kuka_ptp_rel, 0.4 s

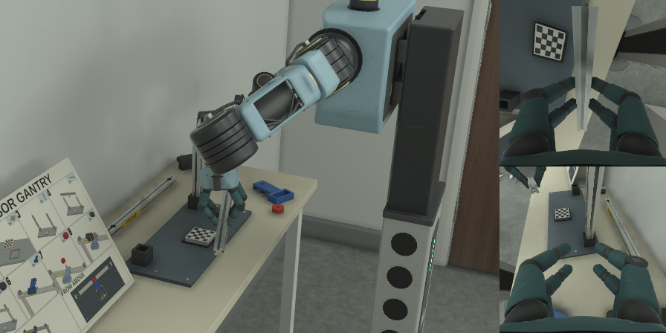R joints 6 57 -35 110 100 -46 20, 393 -119 129, 14 81 -57, 98 -17 0, 32, tips 19 -24 131, 19 24 131, -19 24 131, -19 -24 131. L joints 51 68 -87 134 -117 73 -97, 279 191 112, -8 -10 -99, -96 -26 11, 13, tips 19 15 129, 19 -14 129, -19 -14 129, -19 15 129. Torso joints 754. Base. Camera -283 1666 924, 30 -87 -40, -94 -34 4

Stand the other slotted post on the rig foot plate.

R: PTP_REL {A1 0.10, A2 -0.09, A3 -0.04, A4 -0.12, A5 0.00, A6 -0.08, A7 0.00}
R: GRIP(32.1)
L: PTP_REL {A1 -4.95, A2 21.12, A3 -0.46, A4 -1.68, A5 22.67, A6 -38.10, A7 -11.46}
L: GRIP(0.0)
